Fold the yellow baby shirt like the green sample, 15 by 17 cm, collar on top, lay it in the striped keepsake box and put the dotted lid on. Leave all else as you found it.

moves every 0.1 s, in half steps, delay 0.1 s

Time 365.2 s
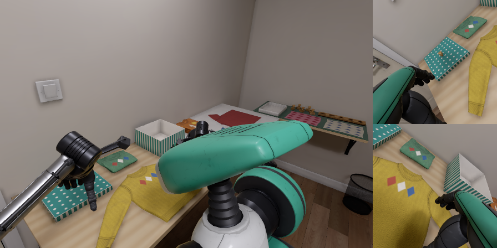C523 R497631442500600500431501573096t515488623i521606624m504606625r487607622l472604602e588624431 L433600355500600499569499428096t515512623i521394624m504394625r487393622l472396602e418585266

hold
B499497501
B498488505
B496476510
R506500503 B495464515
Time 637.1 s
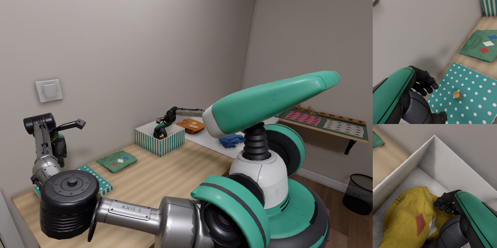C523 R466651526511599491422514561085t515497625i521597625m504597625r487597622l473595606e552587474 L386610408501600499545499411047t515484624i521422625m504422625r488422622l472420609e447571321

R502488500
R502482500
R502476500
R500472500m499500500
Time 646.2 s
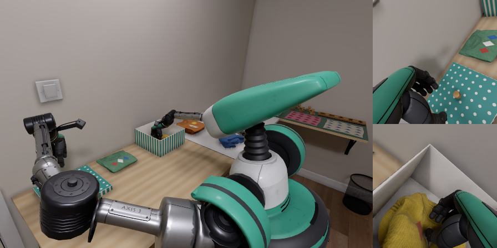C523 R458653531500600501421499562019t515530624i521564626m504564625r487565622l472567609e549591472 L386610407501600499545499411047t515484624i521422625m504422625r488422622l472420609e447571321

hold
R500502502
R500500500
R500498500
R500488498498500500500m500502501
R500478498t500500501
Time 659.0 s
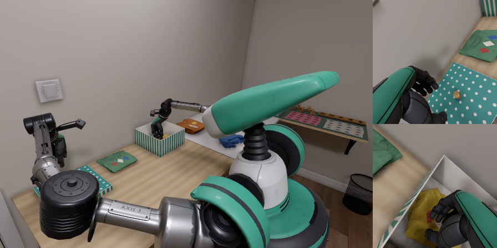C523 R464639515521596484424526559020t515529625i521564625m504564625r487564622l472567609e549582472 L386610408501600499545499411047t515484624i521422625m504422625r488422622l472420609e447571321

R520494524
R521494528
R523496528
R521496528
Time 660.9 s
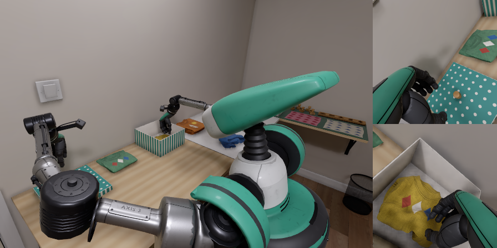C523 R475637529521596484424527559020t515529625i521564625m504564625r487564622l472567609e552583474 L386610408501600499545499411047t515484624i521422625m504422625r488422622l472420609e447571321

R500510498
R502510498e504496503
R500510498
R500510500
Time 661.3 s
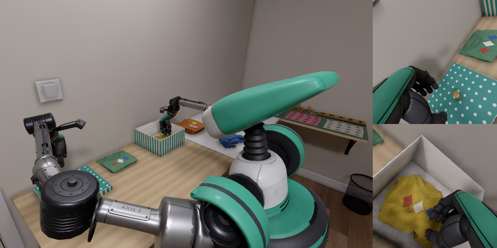C523 R475639528521596484424527559020t515529625i521564625m504564625r487564622l472567609e553583475 L386610408501600499545499411047t515484624i521422625m504422625r488422622l472420609e447571321

R500510498
R502510498
R502512498
R500512500
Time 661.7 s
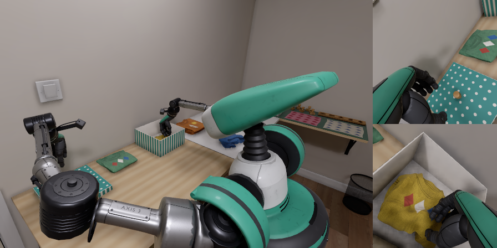C523 R475641528521596484424527559020t515529625i521564625m504564625r487564622l472567609e553584475 L386610408501600499545499411047t515484624i521422625m504422625r488422622l472420609e446571321

R500512500
R500510498
R500510498
R500510498
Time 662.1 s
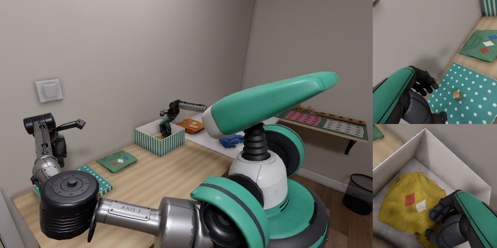C523 R475644528521596484424527559020t515529625i521564625m504564625r487564622l472567609e553585475 L386610408501600499545499411047t515484624i521422625m504422625r488422622l472420609e446571321

R500512498
R500512498
R500512498
R500510498
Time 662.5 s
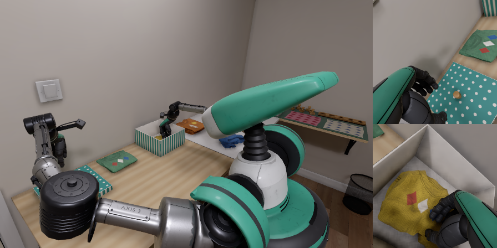C523 R475646528521596484424527559020t515529625i521564625m504564625r487564622l472567609e554586475 L386610408501600499545499411047t515484624i521422625m504422625r488422622l472420609e446571321

R500510498
R500512500
R500512500
R500512498
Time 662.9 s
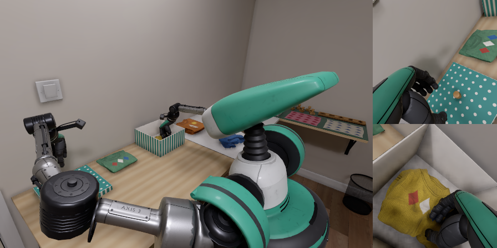C523 R475649528521596484424527559020t515529625i521564625m504564625r487564622l472567609e554587475 L386610408501600499545499411047t515484624i521422625m504422625r488422622l472420609e446571321

R500510498m500500501
R500508498500502498500
hold
R500504500
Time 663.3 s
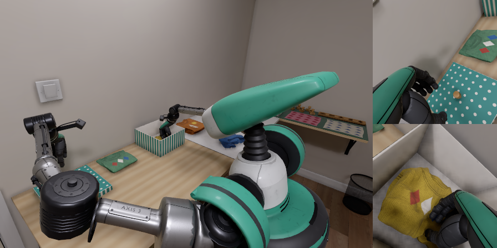C523 R474650527521596484424527560020t515529625i521564625m504564625r487564622l472567609e553588475 L386610408501600499545499411047t515484624i521422625m504422625r488422622l472420609e446571321

hold
Rt499500500
Ri500501501m500502501
hold
Rt500501500
R502506498i501502500
hold
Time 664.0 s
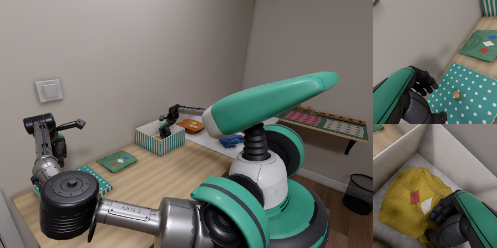C523 R474651527521596484425527560019t515530625i521563626m504564625r487564622l472567609e553588475 L386610407501600499545499411047t515484624i521422625m504422625r488422622l472420609e446571321

hold
R500506500i500502500
Rm500502500
Rt500500499
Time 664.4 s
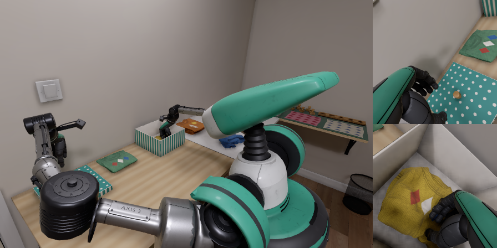C523 R475651527521596484425527560019t515530625i521564625m504564625r487564622l472567609e553588475 L386610407501600499545499411047t515484624i521422625m504422625r488422622l472420609e446571321

R502508500
Rt500499499
Rt500499500m500503501
Rm500503502
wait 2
R500500500500500500500t501498501i500504501m500505502r500503500l501502500
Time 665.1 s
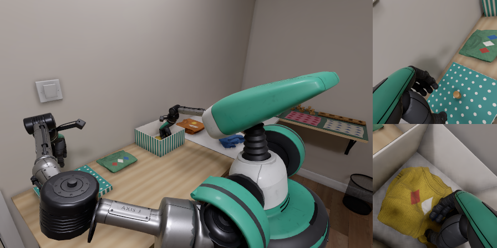C523 R475651527521596484424527560020t515529624i521564625m504564625r487564622l472567609e553588475 L386610407501600499545499411047t515484624i521422625m504422625r488422622l472420609e446571321

Rt501492501i500511501m500512502r500508500l501507500
Rt501484500i499519500m500519500r500513500l500513500
R500496500498498500500t500478499i499525499m501525499r500515500l500515500
R500490500t500477498i499528497m501529497r500517500l500514500
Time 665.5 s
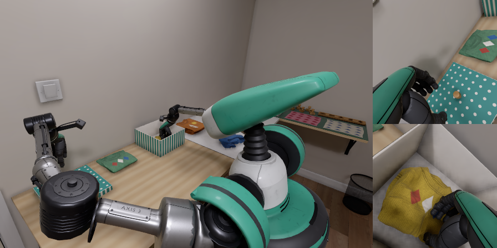C523 R475651527521596484424527560042t516519625i521576625m504576625r487574622l472577609e553588475 L386610407501600499545499411047t515484624i521422625m504422625r488422622l472420609e446571321

R500482500500500502500t500486500i500525497m501526497r500515500l501511499
R500478500t499495500i500517496m500518497
R500472502502500502500i500508498m500507499
R500470502i501495501m499491502l500502500
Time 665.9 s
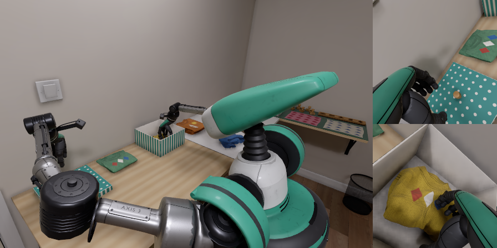C523 R474647527520597484424526560088t515502624i520604622m505605622r487591622l473590609e554587475 L386610408501600499545499411047t515484624i521422625m504422625r488422622l472420609e446571321

R500470502502500502500i501488503m499486503
R498472502i501487503l499502499
R498472502502500502500i500492502m500494501
R498472502
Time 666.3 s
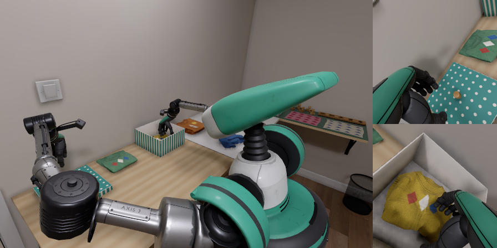C523 R474641528519597485424524560075t515502624i521593625m504593625r487591622l473590609e555585476 L386610408501600499545499411047t515484624i521422625m504422625r488422622l472420609e446571321

R501474504502500502500
R501474506503500505500
R504470511503500507500
R506468513505500507500
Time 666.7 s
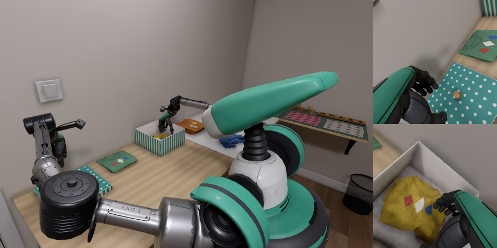C523 R474637529517598486423522560074t515502624i521591625m504591625r487591622l473589609e556582476 L386610408501600499545499411047t515484624i521422625m504422625r488422622l472420609e446571321

R507468516505500505500
R505468515505500507500
R507468516505500507500
R507472516505500507500
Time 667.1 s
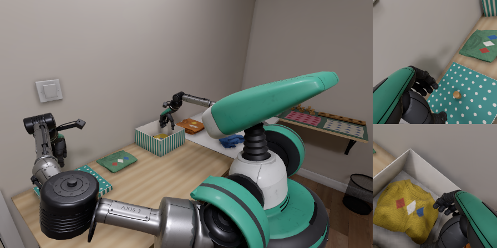C523 R475629533512599490422515561074t515502624i521591625m504591625r487591622l473589609e559580477 L386610408501600499545499411047t515484624i521422625m504422625r488422622l472420609e446571321

R507476516505500505500e512486502
R506480513505500505500
R505482509
R503490505502500502500
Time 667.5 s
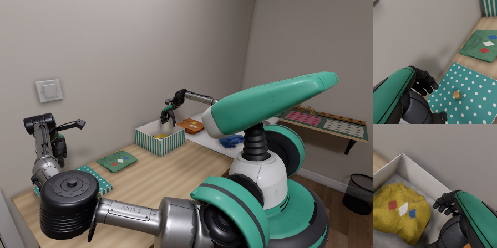C523 R476625536508599494422510561074t515502624i521591625m504591625r487591622l473589609e562578478 L386610408501600499545499411047t515484624i521422625m504422625r488422622l472420609e446572321

R502494502
hold
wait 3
R498500498500500502500t500505500i500497500m500497500r500498500l499499500
R495500495t500510500i500491500m500492500r500493500l499493500
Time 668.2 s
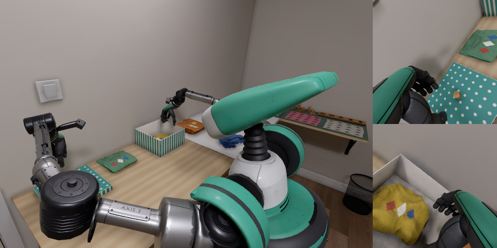C523 R476624536507600494422509561074t515503624i521591625m504591625r487591622l473589609e562578478 L386610408501600499545499411047t515484624i521422625m504422625r488422622l472420609e446572321

R489502492499500504500t500514500i500488500m500488500r500489500l499490500
R482504489499500504500t500513500i500488500m500488500r500489500
R476506484497500506500t500511500i500488500m500488500r500488500l500492499
R473506481497500506500t500502500i500496500m500496500r500493500l500497500
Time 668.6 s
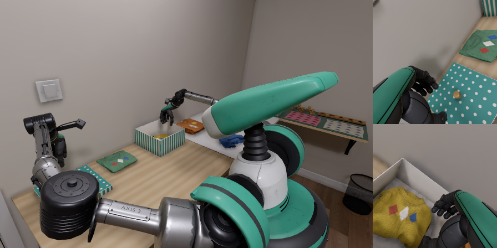C523 R473624534505600494421508561046t515517624i521577625m504578625r487580622l472578609e562578478 L386610408501600499545499411047t515484624i521422625m504422625r488422622l472420609e446572321

R471508479497500508500t501509499i500495499m500498499r500493499l500496500
R469508478499500508500t500499500i500498500m500498500r500497499
R467510478499500508500t500502500i500496500m500495500r500496500l500497500
R466510476496500510500t500501501
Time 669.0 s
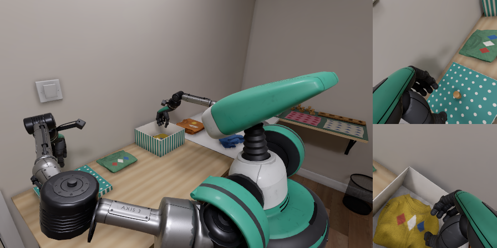C523 R467626530500600492421505561035t515522624i521571625m504573625r487572621l472574609e560580477 L386610408501600499545499411047t515484624i521422625m504422625r488422622l472420609e446572321

R468512476496500510500t501509499i500496500m500499500
R469512478497502508500t502525493i500488497m500495498
R473512481497502506500t500501500i500499500m500499500
R476512484497500506500t499493502i500504501
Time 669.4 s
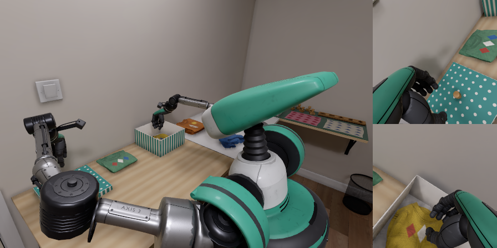C523 R460629525494599489421502562014t516537621i521563624m504568624r487570622l472572609e558581477 L386610408501600499545499411047t515484624i521422625m504422625r488422622l472420609e446572321

R480512486497500506500i500507502
R486512489497500506500
R489516492e496502497
R493520493497500504500
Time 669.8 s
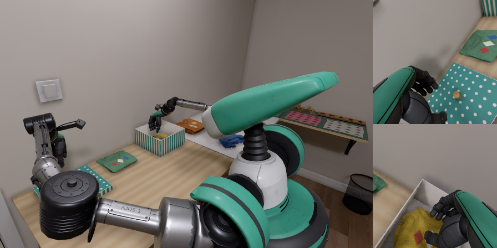C523 R455631523490599487421500561029t515525625i521569626m504569625r487570622l472572609e556583476 L386610408501600499545499411047t515484624i521422625m504422625r488422622l472420609e446572321

R493520495
R493526495498500502500
R493528495498500502500
R495530495497500504500
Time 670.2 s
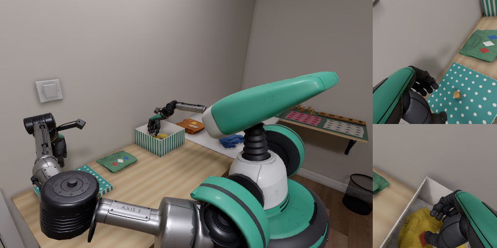C523 R454636522489598486421500561030t515525625i521569626m504569625r487570622l472572609e555585476 L386610408501600499545499411047t515484624i521422625m504422625r488422622l472420609e446571321

R496532497
R496532497498500502500
R496530497
R496530497
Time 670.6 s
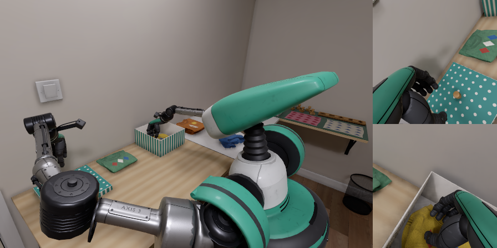C523 R453643521487598484421500561030t515525625i521569626m504569625r487570622l472572609e554589475 L386610408501600499545499411047t515484624i521422625m504422625r488422622l472420609e446571321

R498526498
R500524498
R500520500500500502500
R500518500
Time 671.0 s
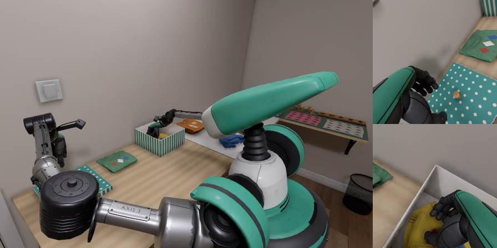C523 R452648520487598484421500561030t515525625i521569626m504569625r487570622l472572609e553591475 L386610408501600499545499411047t515484624i521422625m504422625r488422622l472420609e446571321

R500514500
R500510500
hold
hold
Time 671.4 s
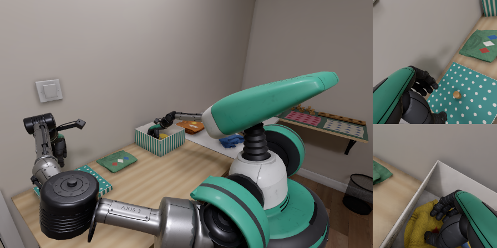C523 R452652521487598484421499561030t515525625i521569626m504569625r487569622l472572609e553593475 L386610408501600499545499411047t515484624i521422625m504422625r488422622l472420609e446571321

Rt500499500
Rr501501500
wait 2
Rt501499500
R500502500
hold
R500504498r499501499
hold
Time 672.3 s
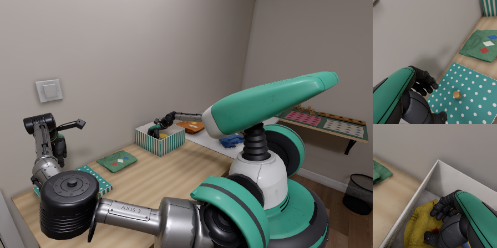C523 R452652521487598484421499561030t515524624i521569626m504569625r488570622l472572609e553593475 L386610408501600499545499411047t515484624i521422625m504422625r488422622l472420609e446571321

R500504500r499501500
R500504500
hold
hold
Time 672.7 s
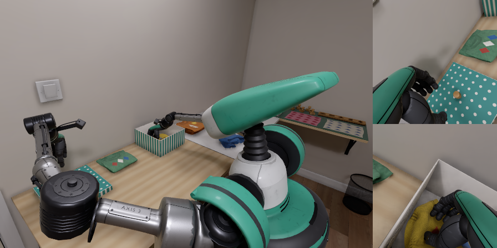C523 R452652520487598484421499561030t515524624i521569626m504569625r487570621l472572609e552594475 L386610408501600499545499411047t515484624i521422625m504422625r488422622l472420609e446571321

Rt499500500
Rr500500501
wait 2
R500504498
R498504498
R497504495
R495506493t500499500r501501500
R495506491
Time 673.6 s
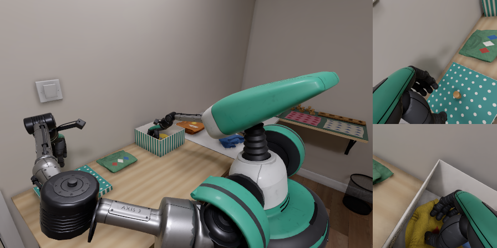C523 R452652520486598484421499561030t514524624i521569626m504569625r487570622l472572609e552594474 L386610408501600499545499411047t515484624i521422625m504422625r488422622l472420609e446571321

R494504491t501499500
R492504490
R492504488
R492504488
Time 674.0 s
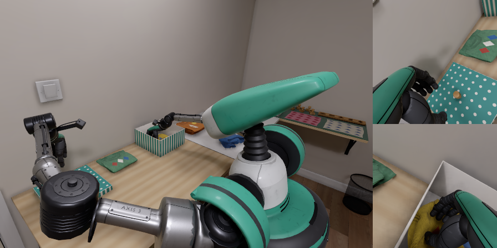C523 R450653518487598484421499561030t515524624i521569626m504569625r488570622l472572609e552594474 L386610408501600499545499411047t515484624i521422625m504422625r488422622l472420609e446571321

R494504489r499500500
R494504489
R494504491
R494504491m499501501
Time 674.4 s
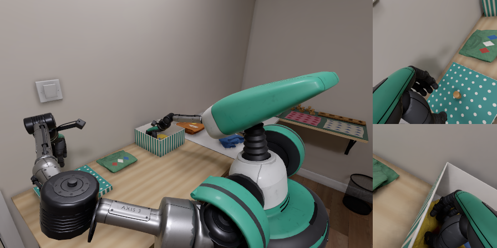C523 R449653516487598484421499561030t515524624i521569626m504569625r487570621l472572609e551594474 L386610408501600499545499411047t515484624i521422625m504422625r488422622l472420609e446571321

R493504493t501500501
R495504493t502500501
hold
R499506496
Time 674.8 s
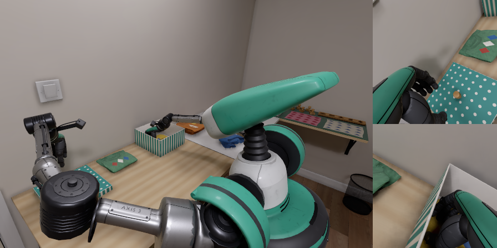C523 R448653515487598484421499561030t515524625i521569626m503569625r487570621l472572609e551594474 L386610408501600499545499411047t515484624i521422625m504422625r488422622l472420609e446571321

Rm501501500
Rt501500500
hold
Rr501500501
hold
Rt501499500
Rt501499500
Rt501499499
hold
hold
Rr499501500
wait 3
Rt501500501
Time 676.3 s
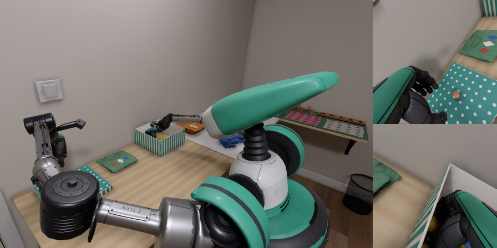C523 R448653515486598484421499561031t515524624i521569626m504569625r487570622l472572609e551594474 L386610407501600499545499411047t515484624i521422625m504422625r488422622l472420609e446571321

hold
Rr500501500
hold
hold
Rm499501501
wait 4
R500500500m501500500
R500496500t500499500
R500490500498500500500
R502482500r500500501
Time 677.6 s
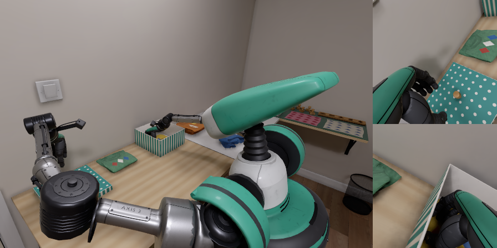C523 R448653515487598484421499561030t515524624i521569626m504569626r487570621l472572609e551594474 L386610407501600499545499411047t515484624i521422625m504422625r488422622l472420609e446572321

R504474503r500499500
R505470505r500499500
R505466505500502498500t500501500
R507466505
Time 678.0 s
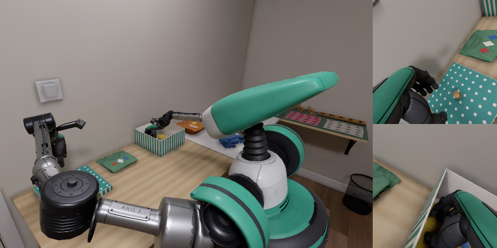C523 R449648516487598483421500561031t515524624i521569626m504569626r487570622l472572609e552592474 L386610408501600499545499411047t515484624i521422625m504422625r488422622l472420609e446571321

R507468505
R507468507
R507468505
R509468508500500498500
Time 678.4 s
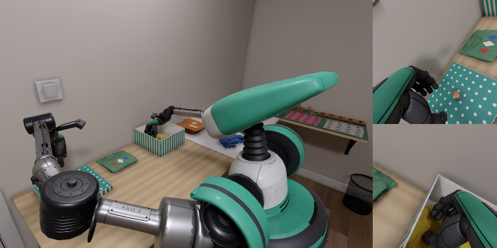C523 R450642517488598484422500562030t515524624i521569626m504569626r487570622l472572609e553589475 L386610408501600499545499411047t515484624i521422625m504422625r488422622l472420609e446571321

R513468508503500496500
R516466511505500497500
R518466511507500497500
R520466514507500495500
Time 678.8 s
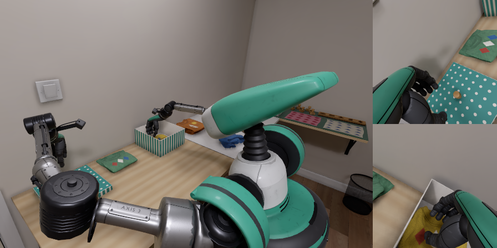C523 R453635519489598485422501562030t515525624i521569626m504569626r487570622l472572609e554586476 L386610408501600499545499411047t515484624i521422625m504422625r488422622l472420609e446571321

R520472514505500495500
R520474516505500495500e510480502
R522480516505500495500e508482503
R524482516503498494500e510486502
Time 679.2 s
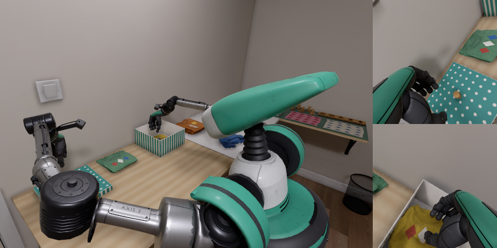C523 R457629522492599489422501562030t515525624i521569626m504569626r487570622l472572609e557582476 L386610408501600499545499411047t515484624i521422625m504422625r488422622l472420609e446572321

R527484519503498494500
R530484524503500494500
R534484526505500495500
R534486526503500494500
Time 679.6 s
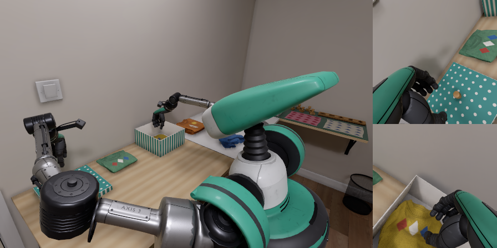C523 R462626526496600492421502562030t515525624i521569626m504569626r487570622l472572609e559580477 L386610408501600499545499411047t515484624i521422625m504422625r488422622l472420609e447571321

R534486526503500494500
R534488526503500494500
R532488524503500494500
R531490522503500494500
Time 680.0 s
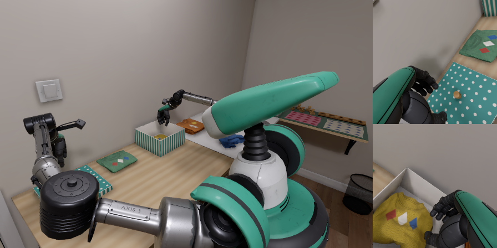C523 R470623532500600494421504562030t515525624i521569626m504569626r487570622l472572609e563579478 L386610408501600499545499411047t515484624i521422625m504422625r488422622l472420609e446571321

R527492521
R522494516501500496500
R516496511501500496500
R509496508
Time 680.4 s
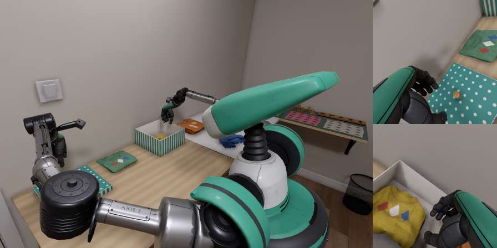C523 R475622536503600496422505562030t515525624i521569626m504569626r487570622l472572609e565579479 L386610408501600499545499411047t515484624i521422625m504422625r488422622l472420609e446571321

hold
R502498500
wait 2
Rt500503500i500496500m500497500r500497500l500497500
R498502498t500505500i500494500m500495500r500495500l500495500
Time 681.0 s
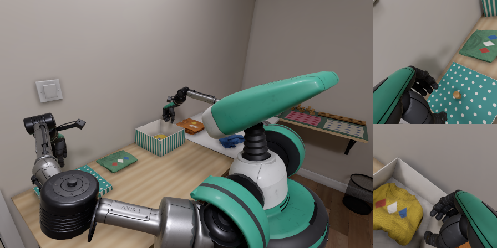C523 R477621537504600496422506562030t515525624i521569626m504569626r487570622l472572609e565578479 L386610408501600499545499411047t515484624i521422625m504422625r488422622l472420609e446571321

R499504496t500505500i500494500m500495500r500495500l500495500
R497504493500500498500t500504499i500497499m500499499r500496500l500495500
R495504493t501515496i500492498m500496499
R493506493498500498500t500502500i500498500m500499500
